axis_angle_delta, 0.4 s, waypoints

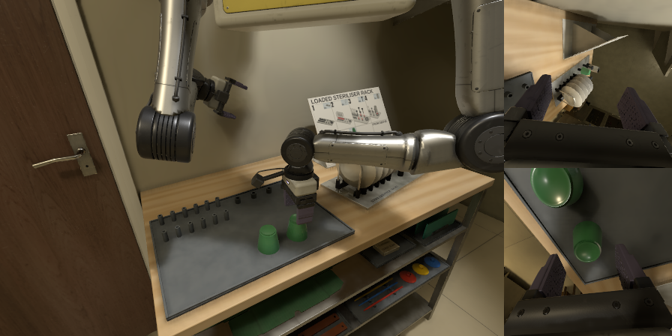R -9 9 92, 0 0 -100, 88 48 0, 72. L 277 248 310, 65 -61 -45, 24 -39 89, 94. Base. Camera -530 -31 474, 86 25 -45, 25 -97 -6

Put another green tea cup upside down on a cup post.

right position: 0.0 -0.2 -4.5
left position: 0.0 0.0 0.0
